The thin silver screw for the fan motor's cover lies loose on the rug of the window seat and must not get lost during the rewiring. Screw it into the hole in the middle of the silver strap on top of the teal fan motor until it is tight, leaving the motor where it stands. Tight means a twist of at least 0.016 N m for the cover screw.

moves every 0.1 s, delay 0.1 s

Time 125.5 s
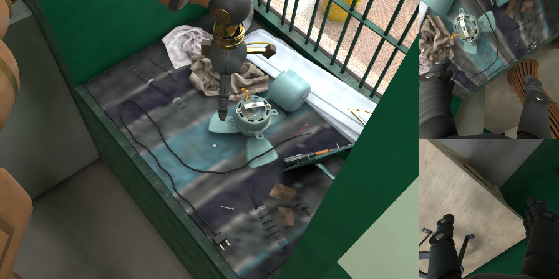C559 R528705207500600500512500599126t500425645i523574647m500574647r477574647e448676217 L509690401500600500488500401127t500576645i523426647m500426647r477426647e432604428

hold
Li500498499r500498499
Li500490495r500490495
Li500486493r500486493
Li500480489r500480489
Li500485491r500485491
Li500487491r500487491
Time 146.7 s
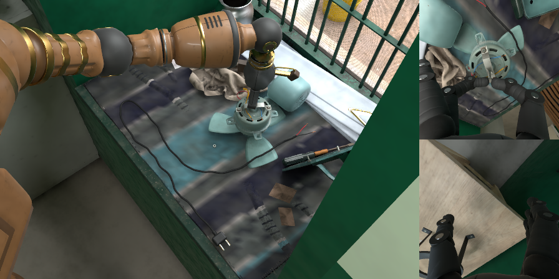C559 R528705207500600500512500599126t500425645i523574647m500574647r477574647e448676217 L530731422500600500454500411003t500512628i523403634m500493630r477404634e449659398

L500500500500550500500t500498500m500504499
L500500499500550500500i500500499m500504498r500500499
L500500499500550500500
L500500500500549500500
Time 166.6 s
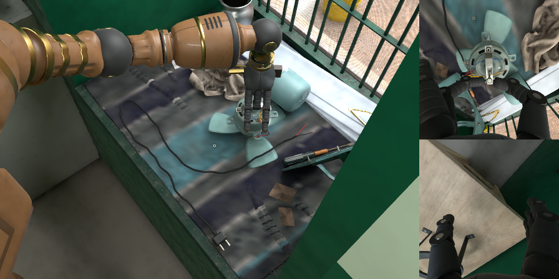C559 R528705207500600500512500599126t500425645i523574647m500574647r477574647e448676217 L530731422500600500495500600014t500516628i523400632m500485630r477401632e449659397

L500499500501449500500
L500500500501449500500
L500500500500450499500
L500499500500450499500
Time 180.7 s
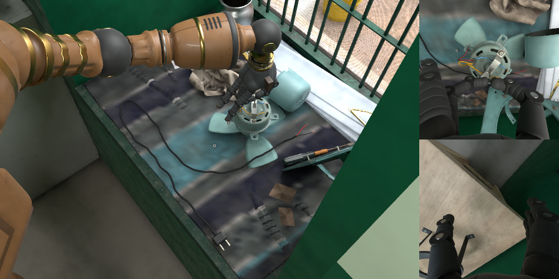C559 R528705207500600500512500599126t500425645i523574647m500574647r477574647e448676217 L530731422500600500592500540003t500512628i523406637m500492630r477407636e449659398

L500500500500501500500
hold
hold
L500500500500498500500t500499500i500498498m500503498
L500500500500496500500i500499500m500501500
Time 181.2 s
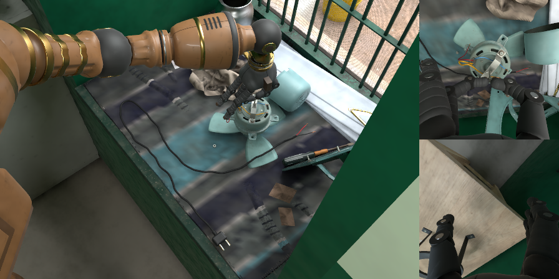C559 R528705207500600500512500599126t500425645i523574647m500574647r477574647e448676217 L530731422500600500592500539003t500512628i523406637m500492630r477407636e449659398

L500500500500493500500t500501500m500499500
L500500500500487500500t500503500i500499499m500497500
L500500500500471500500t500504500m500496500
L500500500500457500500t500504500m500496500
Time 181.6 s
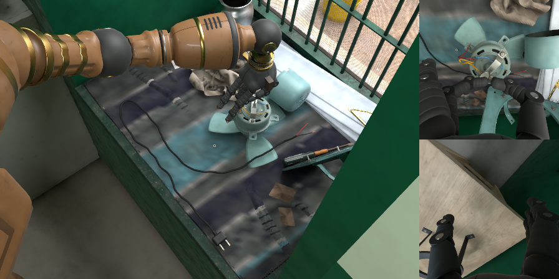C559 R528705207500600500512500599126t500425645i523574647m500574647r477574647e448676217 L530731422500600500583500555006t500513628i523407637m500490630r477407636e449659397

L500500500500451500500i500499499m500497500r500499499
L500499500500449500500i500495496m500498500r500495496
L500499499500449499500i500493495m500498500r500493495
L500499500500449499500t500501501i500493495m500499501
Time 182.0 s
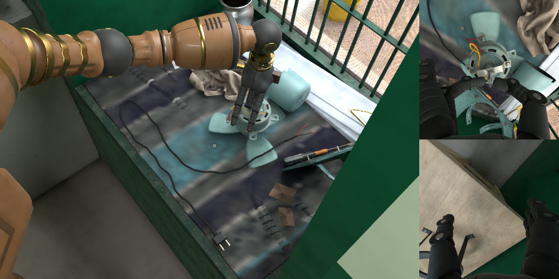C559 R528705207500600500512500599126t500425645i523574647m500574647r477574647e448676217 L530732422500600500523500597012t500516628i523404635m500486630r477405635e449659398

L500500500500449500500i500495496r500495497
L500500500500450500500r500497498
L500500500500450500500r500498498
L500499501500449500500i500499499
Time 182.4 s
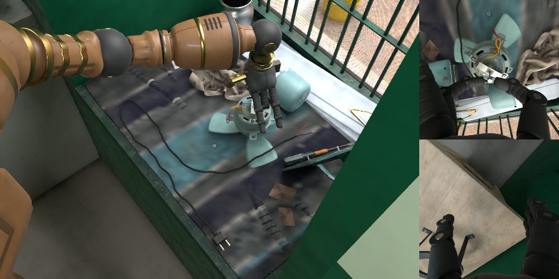C559 R528705207500600500512500599126t500425645i523574647m500574647r477574647e448676217 L530732422500600500449500586014t500517629i523398630m500485631r477398630e449659397

L500499500500449500500
L500499500500449500500
L500500500500449500500
L500500501500450500500i500498498
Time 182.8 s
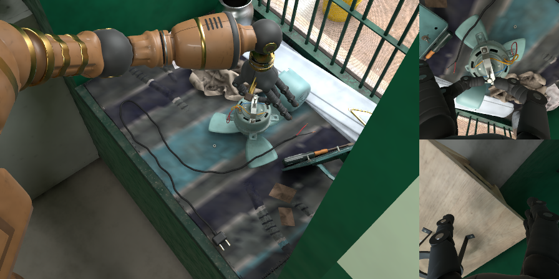C559 R528705207500600500512500599126t500425645i523574647m500574647r477574647e448676217 L530732422500600500406500535014t500517629i523399631m500485631r477398629e449659397

L500500501500450500500
L500499501500449499500
L499499500500449499500
L499500500500450500500
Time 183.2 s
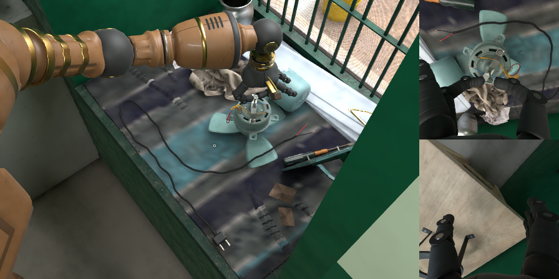C559 R528705207500600500512500599126t500425645i523574647m500574647r477574647e448676217 L531732422500600500413500451014t500517629i523399631m500485631r477397629e449659398

L499500500500450500500
L500499500500449500500
L499499500500449500500
L499500500500449500500
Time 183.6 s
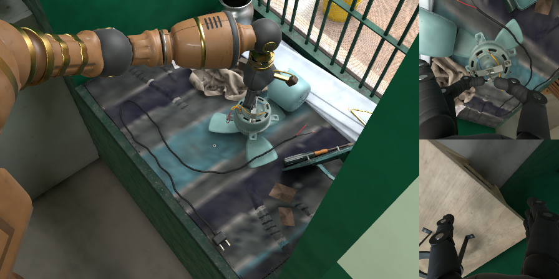C559 R528705207500600500512500599126t500425645i523574647m500574647r477574647e448676217 L530731422500600500472500404014t500517629i523399631m500485631r477397629e449659398

L499500500500449500500
L500500500500450500500
L499500500500450500500
L499499499500449500500
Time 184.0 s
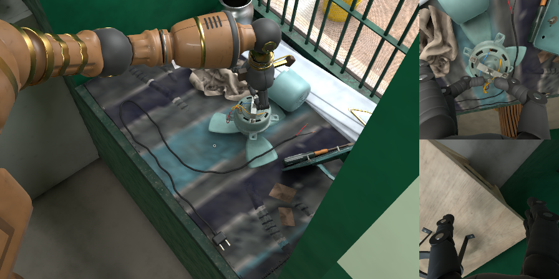C559 R528705207500600500512500599126t500425645i523574647m500574647r477574647e448676217 L530732423500600500547500412014t500517629i523399631m500485631r477397629e449659398

L499499499500462500500
L500500500500484500500
L500500500
L500500500500500500500
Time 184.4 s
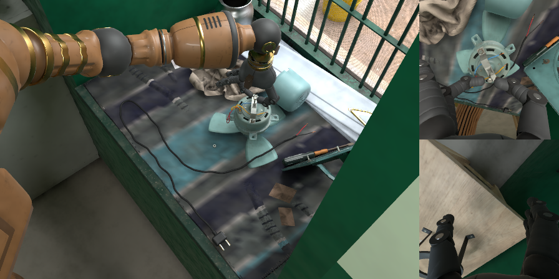C559 R528705207500600500512500599126t500425645i523574647m500574647r477574647e448676217 L530732422500600500580500440014t500517629i523399631m500485631r477397629e449659398

Lt500499500i500498498m500501500
Lt500495500m500505500
L500499500500499500500
Lt500495500i500498498m500505500
L499499499500501500500t500496500m500505500
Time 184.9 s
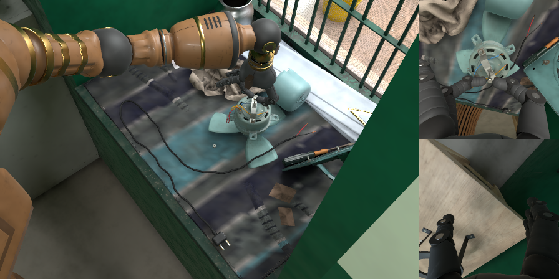C559 R528705207500600500512500599126t500425645i523574647m500574647r477574647e448676217 L530732422500600500581500441008t500514629i523400631m500489631r477397629e449659398

L499500499500503500500t500501499m500501499
L500500500500504500500t500498498i500499499m500506496r500502502
L500500500500517500500t500495496i500502502m500511493r500506505
L500500500500535500500t500493495i500505504m500512492
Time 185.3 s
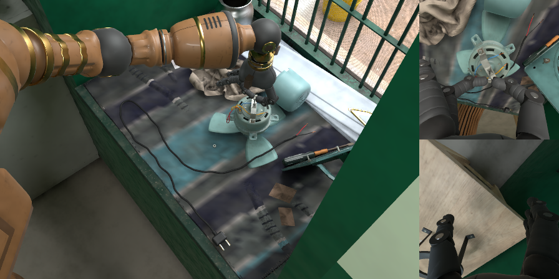C559 R528705207500600500512500599126t500425645i523574647m500574647r477574647e448676217 L530732422500600500576500436004t500513629i523401632m500491630r477398630e449659398

L500500500500546500500t500494496i500507505m500508495r500506505
L500500500500550500500t500497499i500505504m500506498r500506505
L500500500500550500500t500498500i500503502m500503499r500507505
L500500500500549500500r500504503
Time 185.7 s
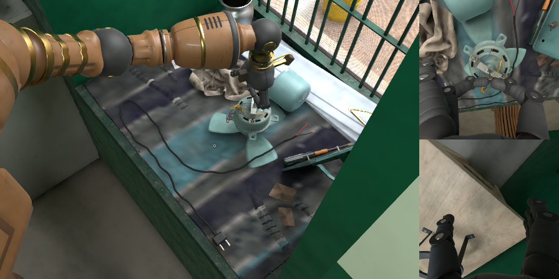C559 R528705207500600500512500599126t500425645i523574647m500574647r477574647e448676217 L530732422500600500517500401002t500512628i523407637m500492630r477406636e449659398

L500500500500550500500i500498499m500504498r500501500
L500500500500550500500t500498499i500499499
L501500500500550500500
L501500500500550500500
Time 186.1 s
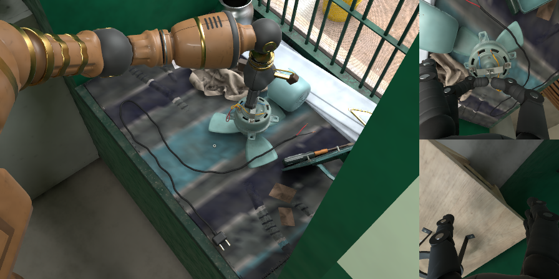C559 R528705207500600500512500599126t500425645i523574647m500574647r477574647e448676217 L530731422500600500445500417003t500512628i523407637m500492630r477408637e450659397

L500500500500549500500
L500500500500549500500
L500500500500550500500
L500500500500540500500
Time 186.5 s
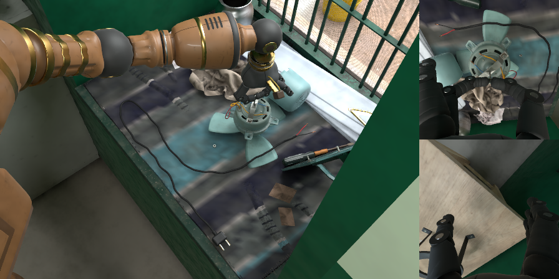C559 R528705207500600500512500599126t500425645i523574647m500574647r477574647e448676217 L531732422500600500403500477003t500512628i523407637m500492630r477408637e450659397

L500500500500520500500
hold
hold
L499500500500500500500
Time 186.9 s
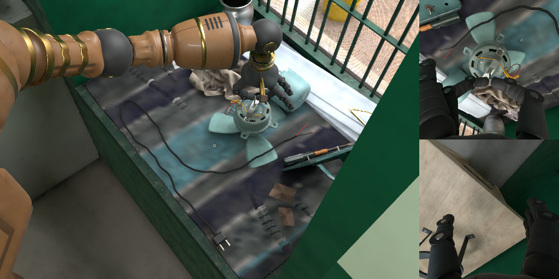C559 R528705207500600500512500599126t500425645i523574647m500574647r477574647e448676217 L531732422500600500400500505003t500512628i523407637m500492630r477408637e450659397

L499500500500503500500
L500500500500519500500
L500500500500539500500
L500500500500549500500
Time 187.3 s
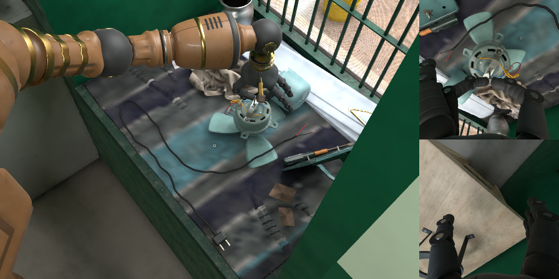C559 R528705207500600500512500599126t500425645i523574647m500574647r477574647e448676217 L531732422500600500403500525003t500512628i523407637m500492630r477408637e449659397

L499500500500551500500
L499500500500551500500
L500500500500551500500
L500500500500551500500
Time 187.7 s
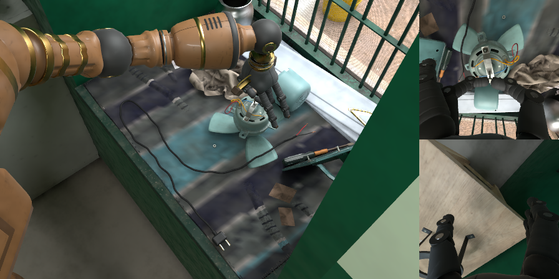C559 R528705207500600500512500599126t500425645i523574647m500574647r477574647e448676217 L530732422500600500441500581003t500512628i523407637m500492630r477408637e449659397

L499500500500551500500
L499500500500551500500
L500500500500551500500
L500500500500551500500
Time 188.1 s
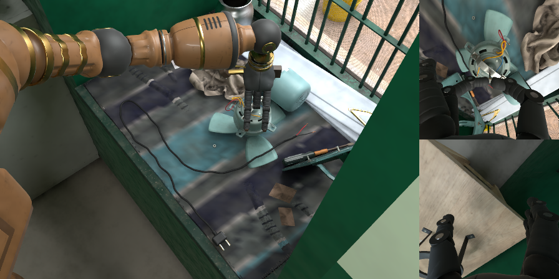C559 R528705207500600500512500599126t500425645i523574647m500574647r477574647e448676217 L530732422500600500514500599003t500512628i523407637m500492630r477408637e449659398

L499500500500551500500
L499500500500551500500
L500500500500546500500
L500500500500527500500
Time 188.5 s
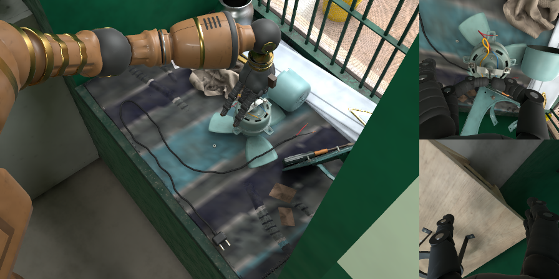C559 R528705207500600500512500599126t500425645i523574647m500574647r477574647e448676217 L530732422500600500580500560003t500512628i523407637m500492630r477408637e449659398

hold
hold
hold
hold
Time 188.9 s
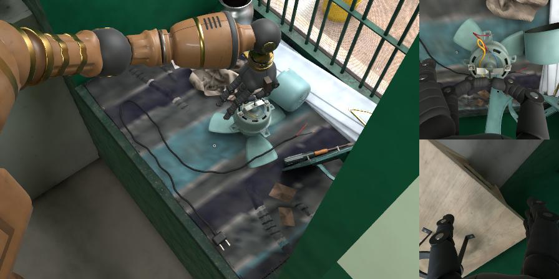C559 R528705207500600500512500599126t500425645i523574647m500574647r477574647e448676217 L530732422500600500592500540003t500512628i523407637m500492630r477408637e449659398

L500500500500499500500t500499499m500502499
L500500500500497500500t500501500m500499500
L500500500500493500500t500502500m500498500
L500500500500486500500t500503500m500497500
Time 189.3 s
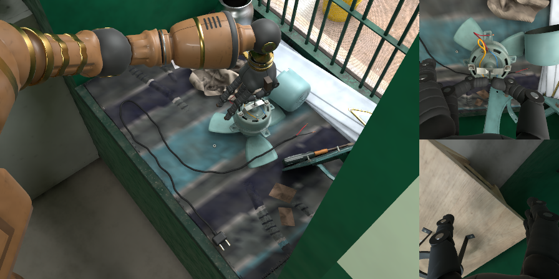C559 R528705207500600500512500599126t500425645i523574647m500574647r477574647e448676217 L530732422500600500590500545004t500513628i523407637m500491630r477408637e449659398

L500500500500471500500t500504500m500496500
L500500500500457500500t500504500
L500500500500451500500t500502500i500497498m500496500r500497498
L500499499500449500500i500494495r500494495
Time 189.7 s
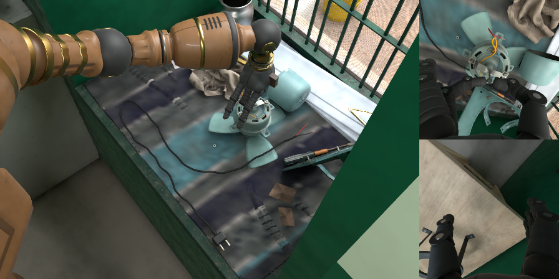C559 R528705207500600500512500599126t500425645i523574647m500574647r477574647e448676217 L530732422500600500559500581011t500516628i523407637m500488630r477408637e449659398

L500499499500449500500t500500501i500493494r500492494
L500500500500450500500i500494495
L500500501500450500500i500495496
L500499501500449500500r500497498
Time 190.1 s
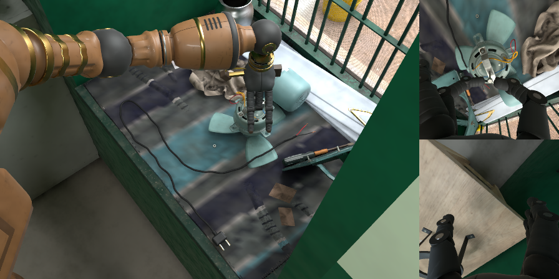C559 R528705207500600500512500599126t500425645i523574647m500574647r477574647e448676217 L530732422500600500485500599014t500517629i523400631m500485630r477400631e449659397

L500499500500449500500
L500499500500449500500
L500500500500449500500
L500500500500450500500
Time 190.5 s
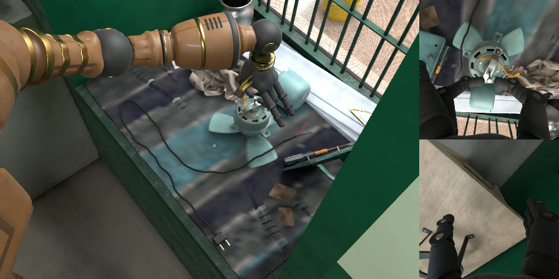C559 R528705207500600500512500599126t500425645i523574647m500574647r477574647e448676217 L530732422500600500415500552014t500517629i523398629m500485630r477397629e449659397

L500500501500450500500
L500499501500449500500
L500499500500449500500
L500499500500449500500
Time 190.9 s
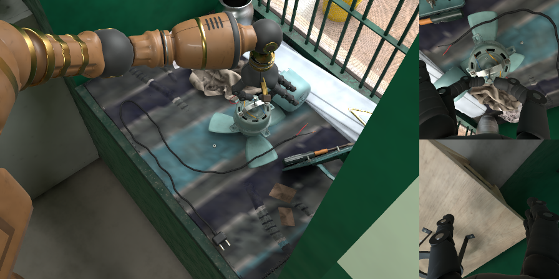C559 R528705207500600500512500599126t500425645i523574647m500574647r477574647e448676217 L530732422500600500401500487014t500517629i523398629m500485630r477397629e450659397

L499500501501449500500
L499500501501450500500
L500500500500450499500
L500499500500449499500
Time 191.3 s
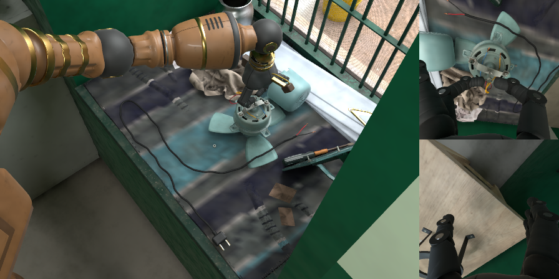C559 R528705207500600500512500599126t500425645i523574647m500574647r477574647e448676217 L530732422500600500438500422014t500517629i523398629m500485630r477397629e450659397

L499499500500449500500
L499500500500449500500
L499500500500450500500
L499500500500450500500
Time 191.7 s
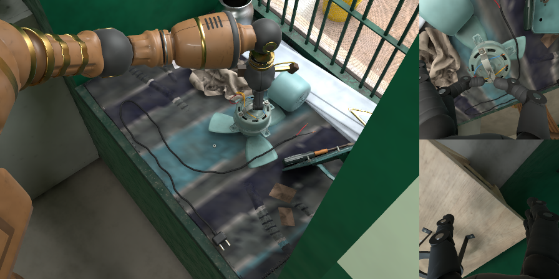C559 R528705207500600500512500599126t500425645i523574647m500574647r477574647e448676217 L530732423500600500511500401014t500517629i523398629m500485630r477397629e449659397

L499499500500449500500
L499499499500449500500
L499500499500463500500
L500500500500484500500
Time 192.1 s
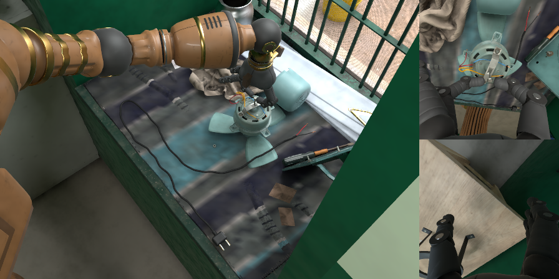C559 R528705207500600500512500599126t500425645i523574647m500574647r477574647e448676217 L530732422500600500576500434014t500517629i523398629m500485630r477398629e449659398

hold
hold
L500500499500500500500t500499500
Lt500495500m500504501
L499499500500499500500
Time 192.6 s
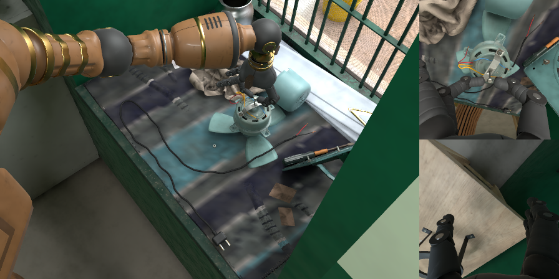C559 R528705207500600500512500599126t500425645i523574647m500574647r477574647e448676217 L530732422500600500580500440014t500516629i523398629m500485630r477398629e449659397

Lt500495500m500505500
L500500500500501500500t500496500m500505500
L500500500500504500500t500501500m500505500
L500500500500508500500t500499498m500503498
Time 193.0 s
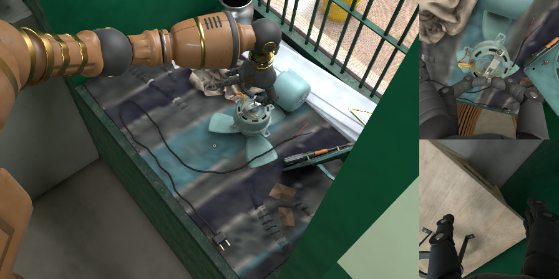C559 R528705207500600500512500599126t500425645i523574647m500574647r477574647e448676217 L530732422500600500580500441005t500512630i523398629m500490631r477398629e449659397

L499500500500524500500t500496497i500505504m500507495r500503502
L500500500500541500500t500492495i500506505m500511492r500506505
L500500501500548500500t500492495i500506505m500511493r500506505
L500500500500549500500t500495497i500506505m500508496r500506505
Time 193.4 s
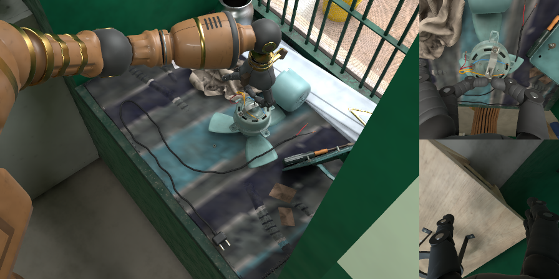C559 R528705207500600500512500599126t500425645i523574647m500574647r477574647e448676217 L530732422500600500554500416003t500512628i523401632m500492630r477401632e449659397

L500500500500550500500t500498499i500506505m500504498r500506505
L501500500500550500500i500506504r500504503
L501500500500550500500i500502501r500501500
L500500500500550500500i500499499r500497498
